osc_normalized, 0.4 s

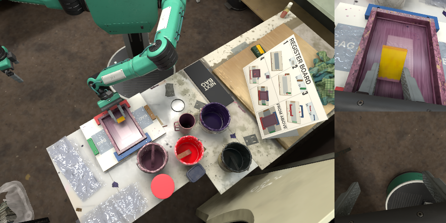R 339 -560 149, 0 1 -100, -94 -34 -1, 110. L 585 -73 45, 68 38 -63, 49 -87 -1, 38. Base. Camera 967 137 1056, -37 3 -93, 7 100 1

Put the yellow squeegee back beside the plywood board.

[0.000, 0.000, 0.000, 0.000, 0.000, 0.000, -1.00, -0.003, -0.006, 0.061, 0.000, 0.000, 0.000, 0.49, 0.000, 0.000, 0.000]
